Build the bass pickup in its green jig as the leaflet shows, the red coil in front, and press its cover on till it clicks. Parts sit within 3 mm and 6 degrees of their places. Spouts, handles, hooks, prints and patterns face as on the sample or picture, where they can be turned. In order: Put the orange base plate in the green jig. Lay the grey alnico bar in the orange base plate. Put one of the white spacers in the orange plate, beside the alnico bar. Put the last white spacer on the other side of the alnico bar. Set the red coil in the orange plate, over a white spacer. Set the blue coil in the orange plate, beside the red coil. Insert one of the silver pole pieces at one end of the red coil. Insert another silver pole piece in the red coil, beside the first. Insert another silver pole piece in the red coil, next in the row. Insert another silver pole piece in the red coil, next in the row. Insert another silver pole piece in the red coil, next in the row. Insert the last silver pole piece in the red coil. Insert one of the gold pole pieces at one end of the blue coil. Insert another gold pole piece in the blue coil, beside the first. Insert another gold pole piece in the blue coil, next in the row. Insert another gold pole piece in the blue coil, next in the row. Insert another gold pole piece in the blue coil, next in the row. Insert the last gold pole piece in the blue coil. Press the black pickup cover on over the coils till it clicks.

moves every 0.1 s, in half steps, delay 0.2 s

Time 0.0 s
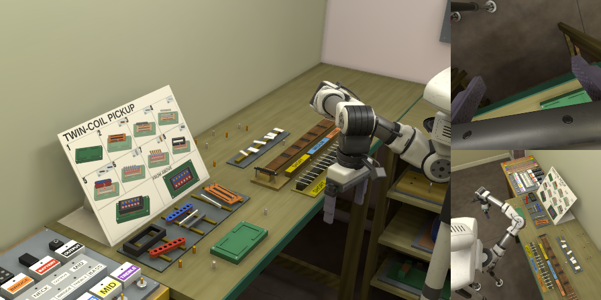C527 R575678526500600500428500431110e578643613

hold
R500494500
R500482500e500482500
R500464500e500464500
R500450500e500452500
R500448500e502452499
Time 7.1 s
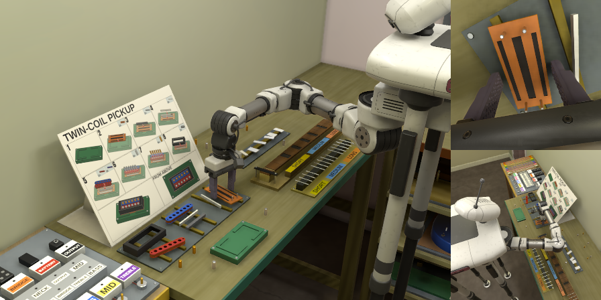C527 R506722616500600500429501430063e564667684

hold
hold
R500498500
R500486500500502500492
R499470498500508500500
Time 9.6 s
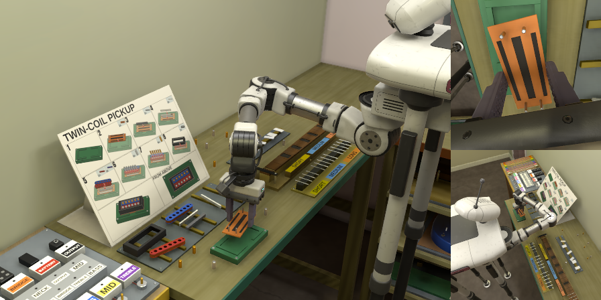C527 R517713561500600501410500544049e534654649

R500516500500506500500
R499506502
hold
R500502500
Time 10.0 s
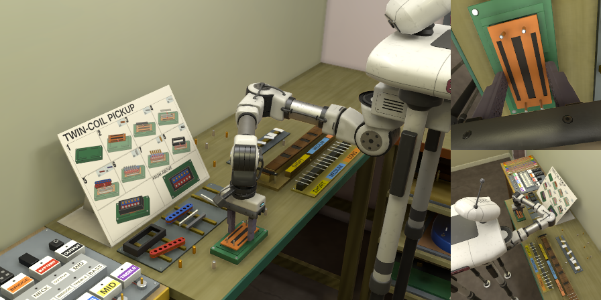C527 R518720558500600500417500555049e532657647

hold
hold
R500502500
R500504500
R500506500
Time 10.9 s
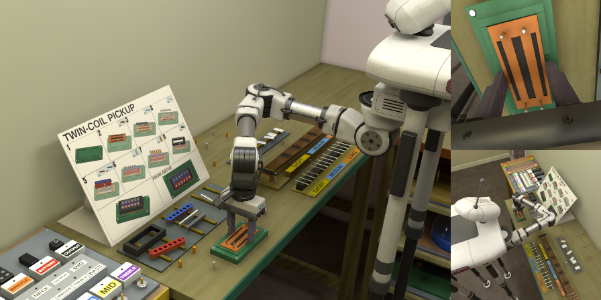C527 R518721558500600501417500555049e532658647

R501504498
R500504500
hold
hold
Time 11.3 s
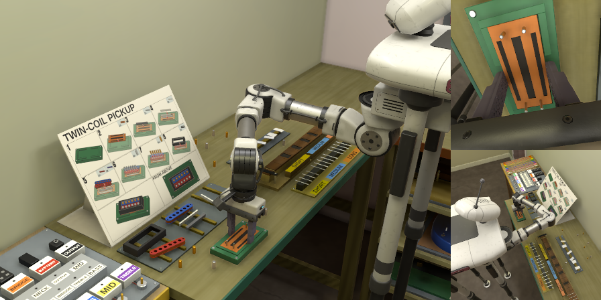C527 R518721558500600501417500555049e532658646

R500502500500500500510
R500502500500500500507
hold
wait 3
R500494500
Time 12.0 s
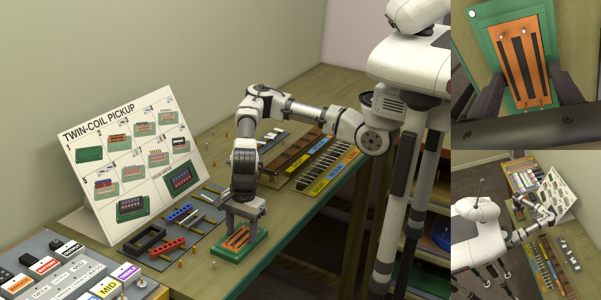C527 R518722558500600501417500555056e532658646

R500484500
R495466503
R482446511
R461442523500500500462
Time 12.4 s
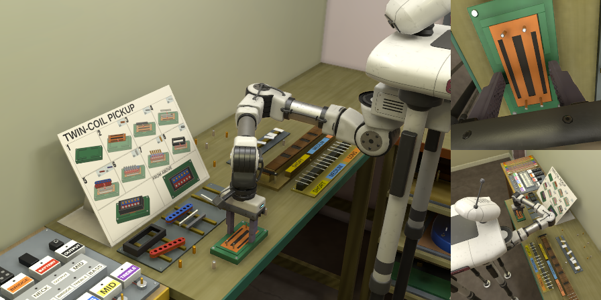C527 R518719558500600501417500555056e532658647

R437456537
R420474548
R412490552
R416502549
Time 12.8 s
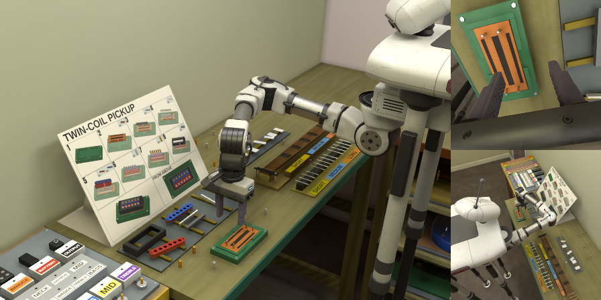C527 R508709564501600501417500555056e534653649

R423514545
R437526537
R457536526
R477534514
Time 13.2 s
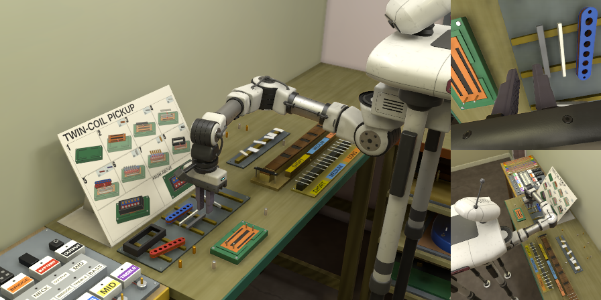C527 R492710573501600500417500555018e535654652

R491526504
R498516501
hold
R500502500
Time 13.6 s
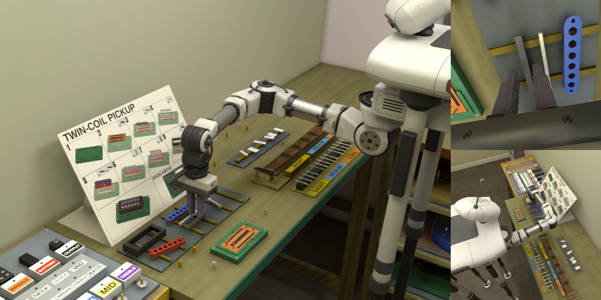C527 R487717576501600501417500555018e535657652

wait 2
R500512500
R500524500
R500524500
R499516498e501514502
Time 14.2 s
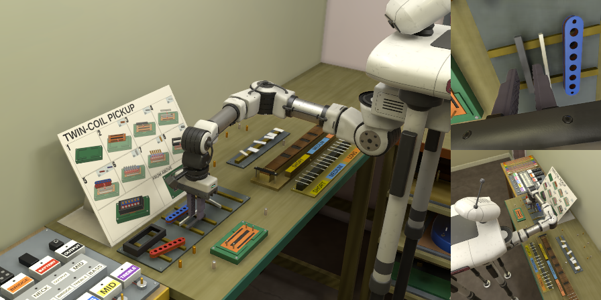C527 R487719576501600501417500555018e535659652

Re501510502
hold
R500500500
R500502500500500500488
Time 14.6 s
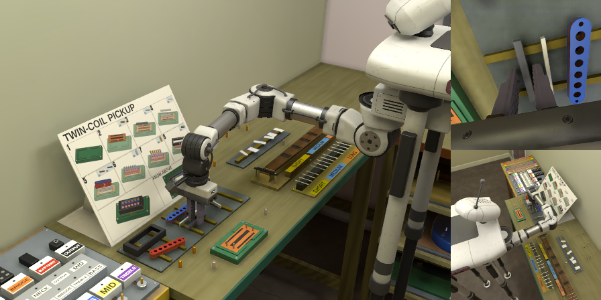C527 R487722576500600501417500555018e535660652

hold
hold
hold
R500498500
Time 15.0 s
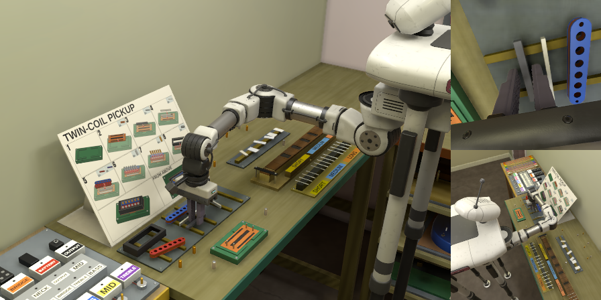C527 R487722576500600501417500555008e535660652

R500486500
R502472499500500500497
R513452493
R529438484
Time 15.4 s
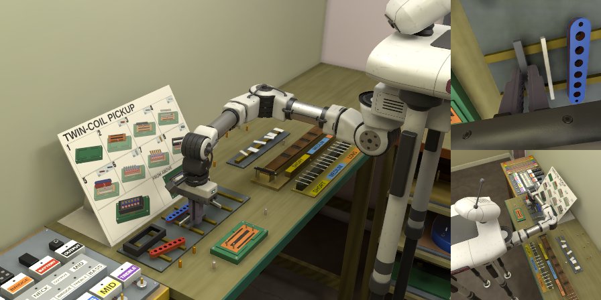C527 R487720576500600501417500555008e535659652

R551444468
R573462454
R587484446
R589498446
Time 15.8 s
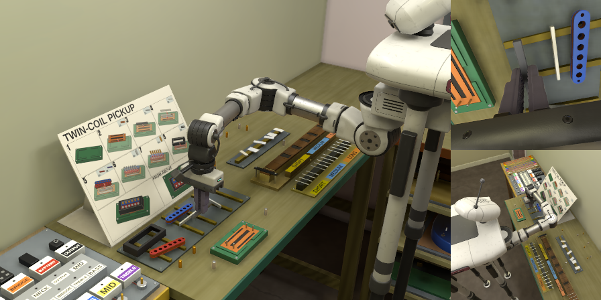C527 R493710573500600500417500555008e535654652

R583512447
R573524454e486516477
R550538468e488526485
R525546485e493522489
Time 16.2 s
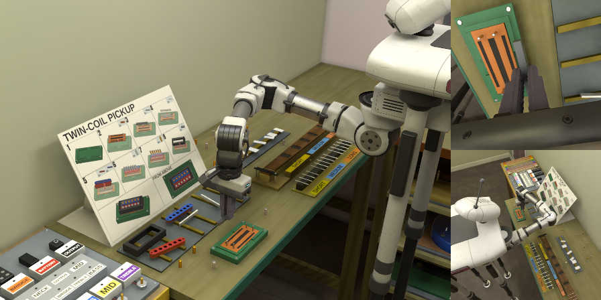C527 R510709561500600501417500555008e534652648

R509540496e497516497
R502526499
R500512500
R500508500
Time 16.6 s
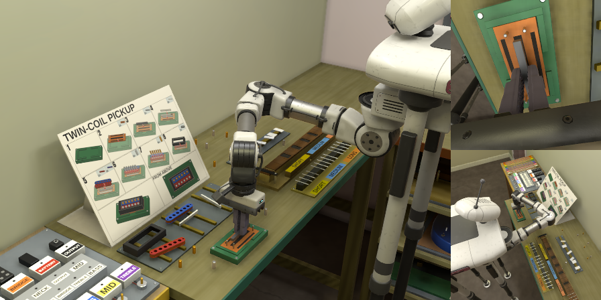C527 R517717557500600501417500555008e532656646

hold
hold
hold
R500502500
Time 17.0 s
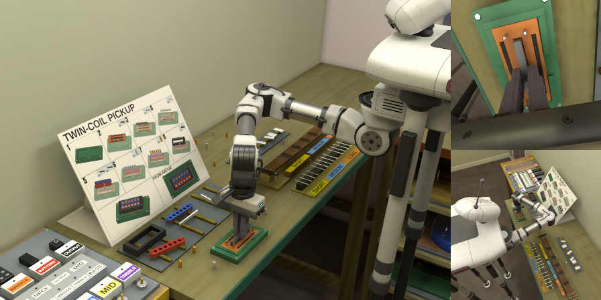C527 R517719557500600501417500555008e532657646

R500506500
R500508500
R500506500
hold
R498500499
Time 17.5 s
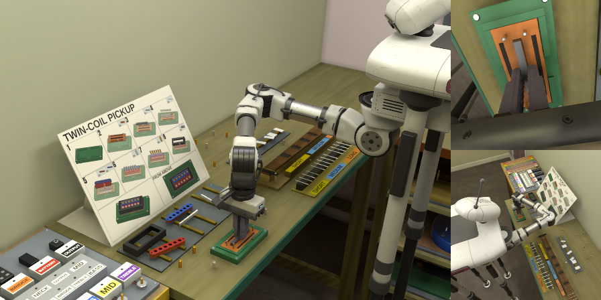C527 R517720557500600501417500555008e532658646

R498500499
R500502500
R500502500
hold
hold
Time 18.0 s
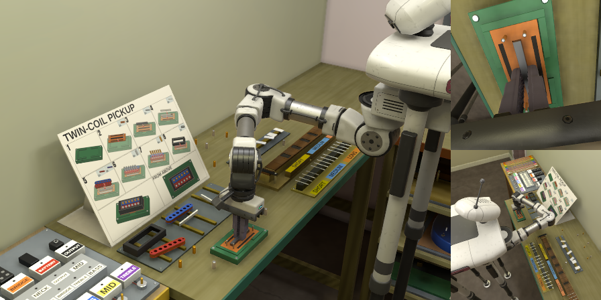C527 R517720557500600500417500555008e532658646

R500502500499500498506
hold
hold
hold
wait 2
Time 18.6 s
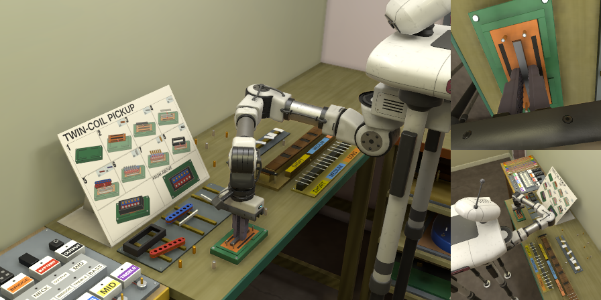C527 R517721557501600500417501555014e532658646

R500492500
R500480500
R489462507
R472448518
R449448534500500500503
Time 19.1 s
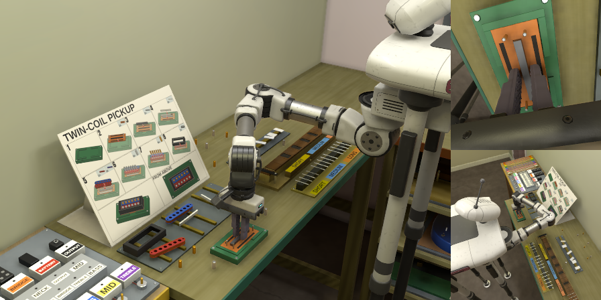C527 R517718557501600500417501555014e532656646

R428462548
R414480558
R409494561501500502500
R410504559
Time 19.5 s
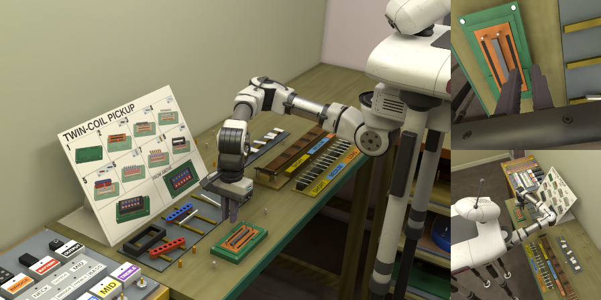C527 R508709563501600500417501555017e534653649

R415514555
R430524547
R449534534
R470534520
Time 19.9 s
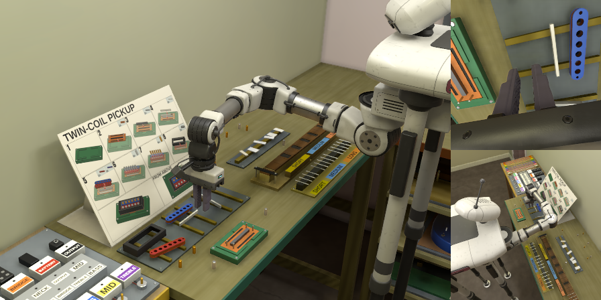C527 R489709575501600500417500555017e536654653

R487530507
R496520501
hold
hold
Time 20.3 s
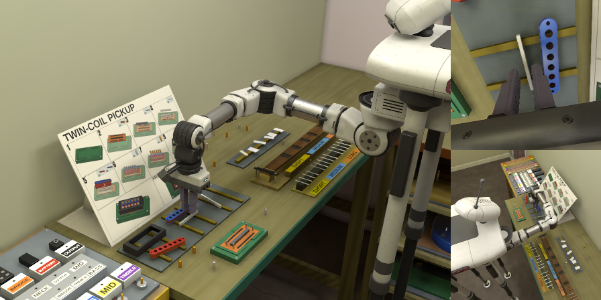C527 R482716581501600500417500555017e535657653

hold
R500512500
R500522500
R502522499
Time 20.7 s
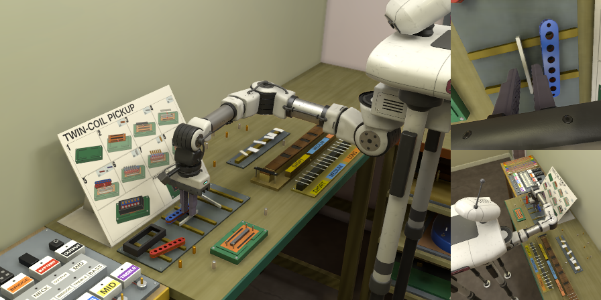C527 R482717580500600500417500555017e535658653

R502514499
R500508500
hold
hold
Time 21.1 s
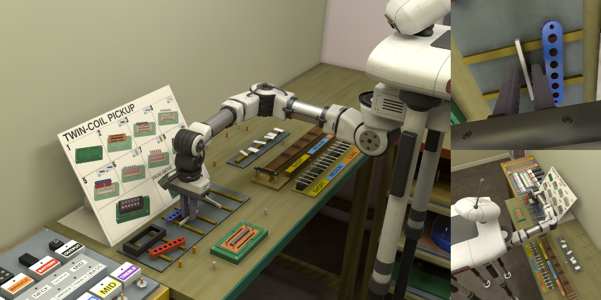C527 R482721581500600501417500555017e535660653

R500500500500500500484
hold
hold
hold
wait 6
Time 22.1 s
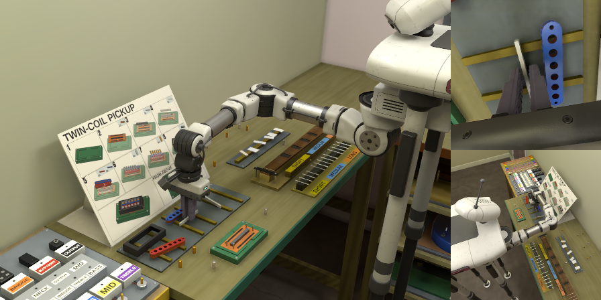C527 R482722581500600500417500555005e535660653

R500498500
R500488500
R503472497
R514452492e502482501
R528438482e502476499
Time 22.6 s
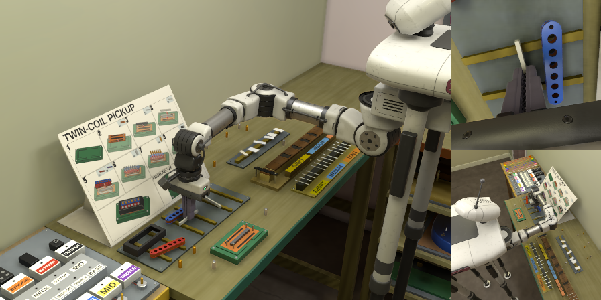C527 R482721581500600501417500555003e535660653

R551446466
R572462452
R585482445
R590492441
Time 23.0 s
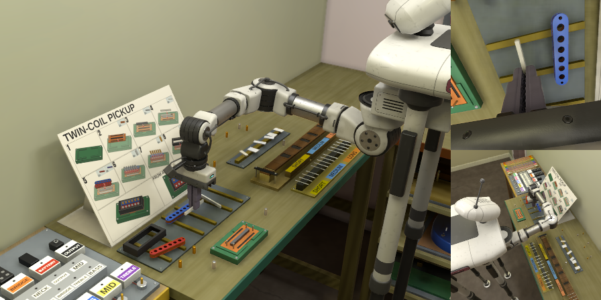C527 R490709575500600500417500555003e536654653

R590500441
R588506442
R583516445
R572526452
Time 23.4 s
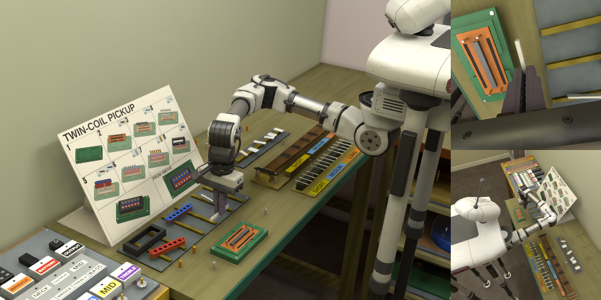C527 R506707565500600501417499555003e535652650

R548536469
R525544485
R509538494
R501528498
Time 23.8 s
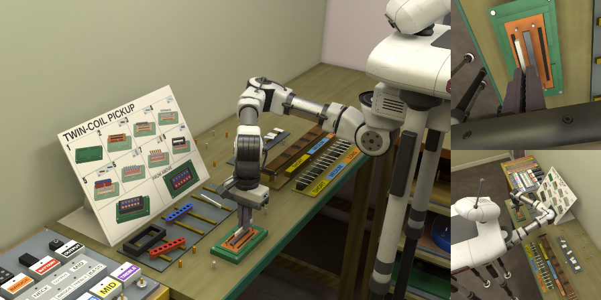C527 R521714555500600501417499555003e531654644

R500514500
R500506500
hold
hold
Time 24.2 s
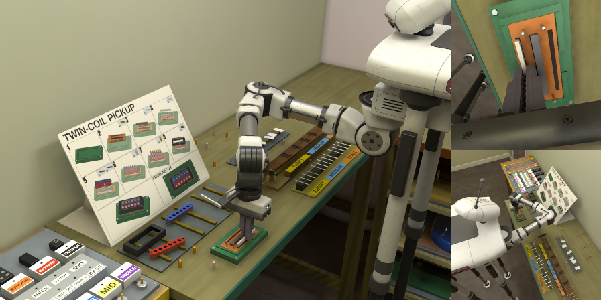C527 R521719554500600501417500555003e531655644

hold
R500504500
R500506500e499512504
R500508500
hold
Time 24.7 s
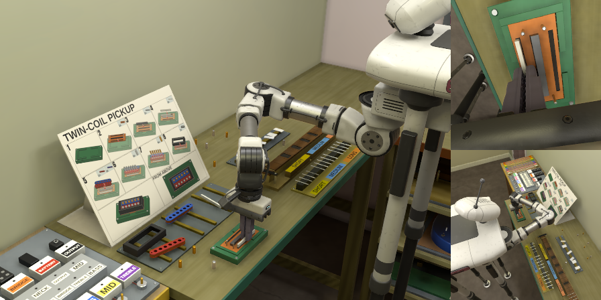C527 R521719554500600501417500555003e531656644

R498504501
hold
R498504501
hold
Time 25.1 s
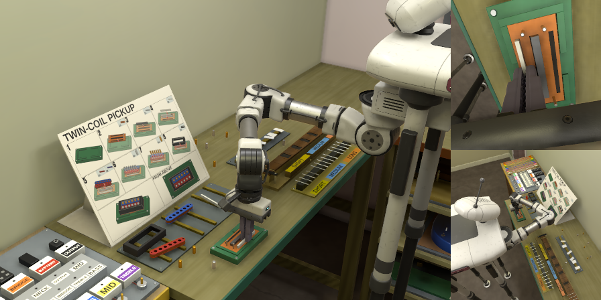C527 R521720554500600501417500555003e531657644

hold
R498502501500500500510
R498502501500500500506
hold
R500502500
R497494503500498500500
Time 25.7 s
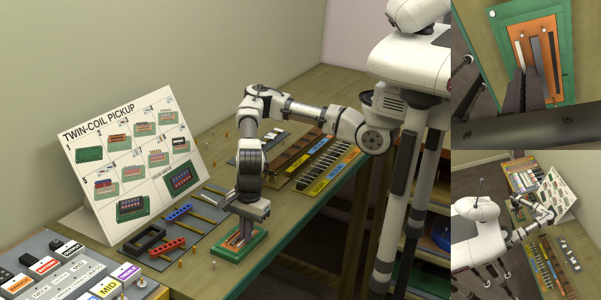C527 R521720555500600500417500555007e531657644

R499480502500492500500
R496464507501482502500
R491454519501470502500
R484456533500464500508
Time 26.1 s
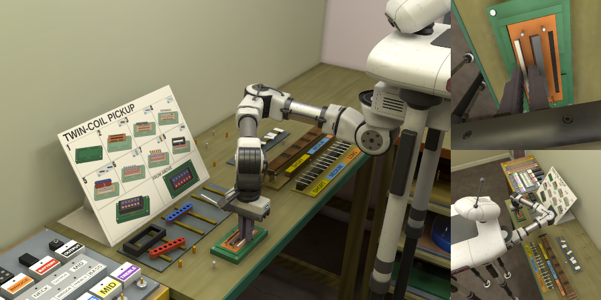C527 R521719555501600500415500553008e531657644

R477466545500460500500
R474478552500460500500
R471488555500460500500
R472494557500462500500
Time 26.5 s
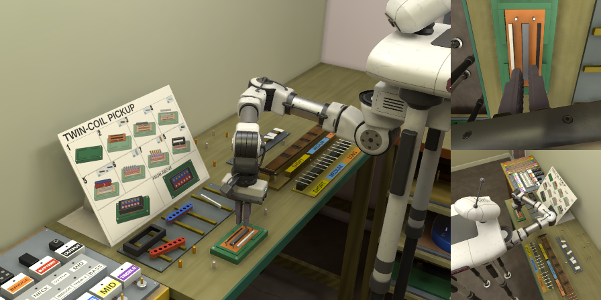C527 R518710561500600500405500531008e534653650

R470498560500460500500
R470498558500460500500
R472500557500460500500
R472500557500460500500
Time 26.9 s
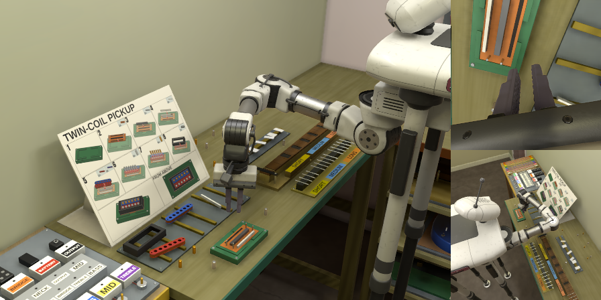C527 R511708574500600500400500499016e541655661

R472500557502460499500e525514533
R472502557502460499500
R472504557500460500500
R472506557500462500500
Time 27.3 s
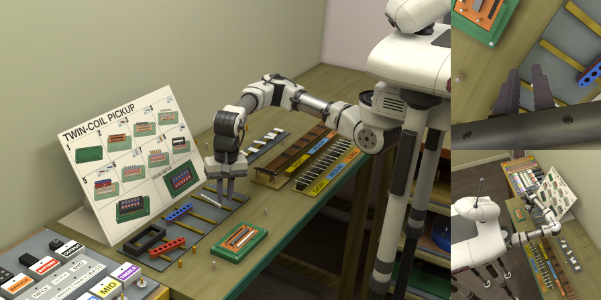C527 R506708585500600500403500475016e545657666

R472512557501462502500
R474522550501460502500
R478532543500462500500
R485534529502468499500
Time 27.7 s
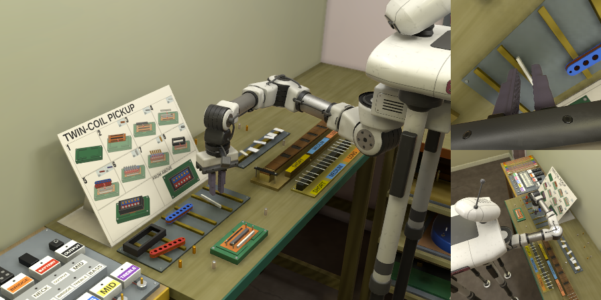C527 R500710596500600500414500449016e550659672

R491530515502480499500
R499520504500490500500
R500508500
hold
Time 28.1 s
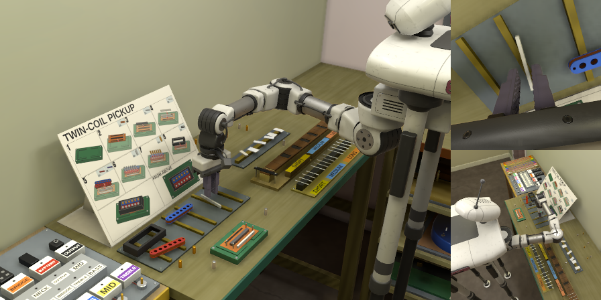C527 R497717603501600500428501430016e552664674

hold
R500500500
R500502500
R500512500
R500522500
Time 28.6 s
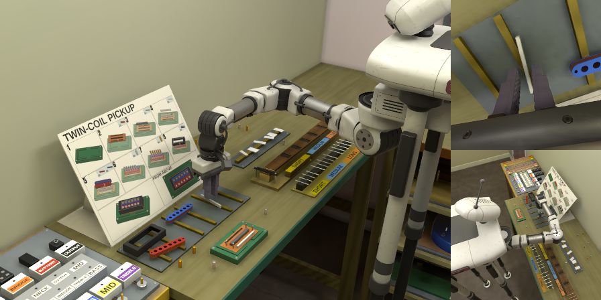C527 R497717603501600500429500430016e552664674

R500522500
R500516500
hold
hold
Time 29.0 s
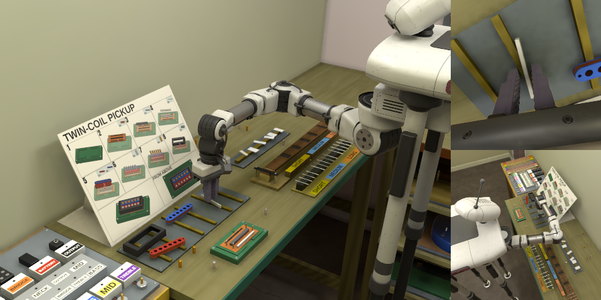C527 R497721603501600500429501430016e552665674

R500500500
R500500500500500500484
hold
hold
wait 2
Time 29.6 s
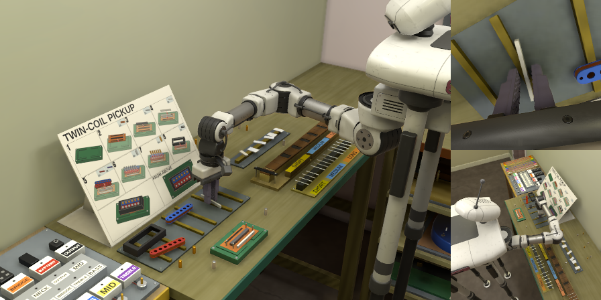C527 R497722603501600500429500430015e552666674

hold
R500492500500502500500
R500478500500506500500
R503462495500516500500
R505452488500528500500
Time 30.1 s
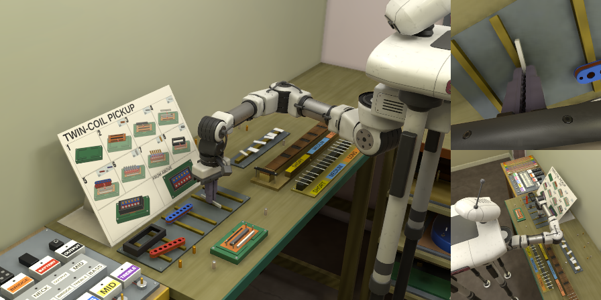C527 R497721603501600500428500430003e552665674

R510454477500536500500
R515462463500540500500
R518472452500542500500e477484475
R519480447500540500500e474490472
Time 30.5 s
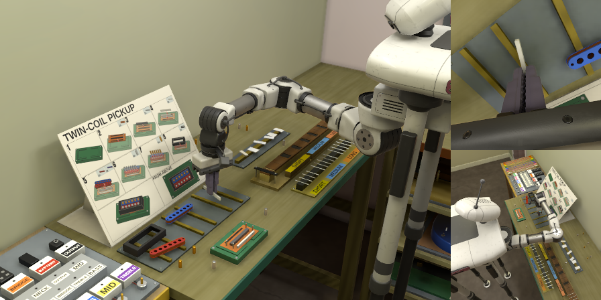C527 R498712601500600500417500444003e551661673

R521490447500540500500
R521494445500540500500
R522498442500540500500
R522498442500540500500
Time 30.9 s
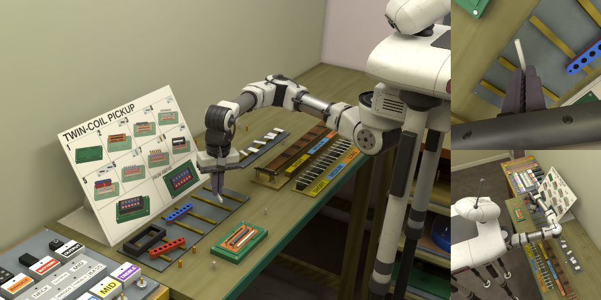C527 R502708590500600500404500471003e547658668

R523500444500542500500
R521502445498542499500
R521504445498540499500
R521504445500540500500
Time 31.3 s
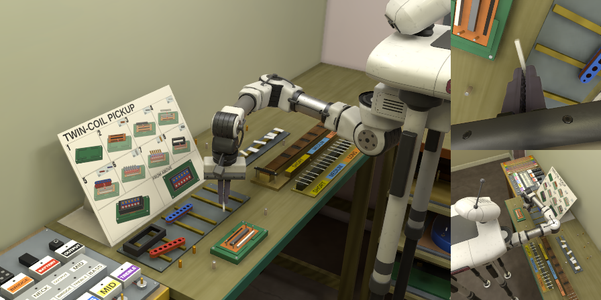C527 R506707578500600501400500500003e541655661

R521508445500542500500
R521516445500542500500
R517528454500540500500
R512540468500540500500
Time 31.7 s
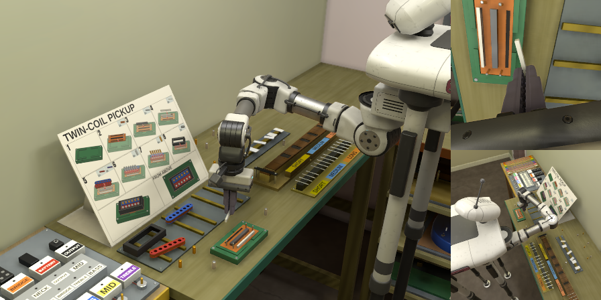C527 R511709565500600500405500532003e535653651

R508542481500532500500
R504534493500516500500e495522495
R499522498
R500512500
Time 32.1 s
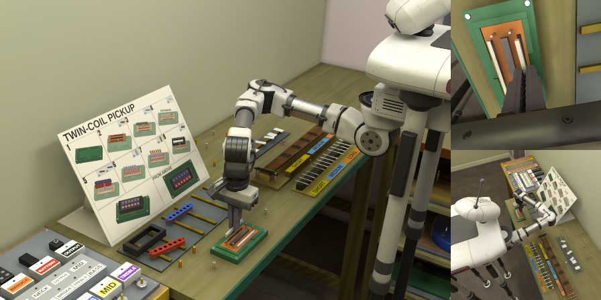C527 R513716560500600501416500554003e533655647

hold
hold
hold
R499502502
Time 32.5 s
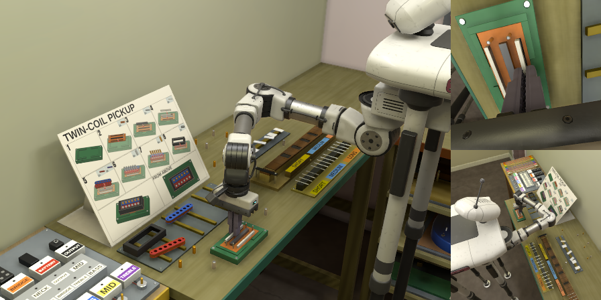C527 R514719559500600501416500555003e532658647

R499506502498500501500
R499506502
R501506502
R500504500
R500504500
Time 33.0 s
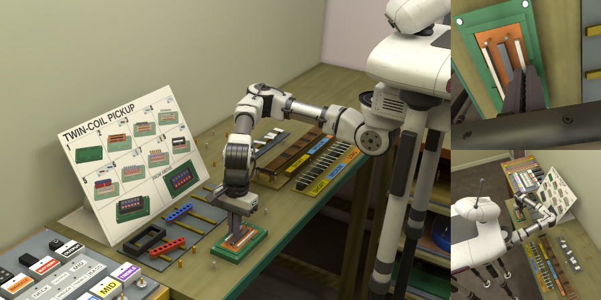C527 R513720560500600500416500555003e533658648

hold
hold
hold
R502502499
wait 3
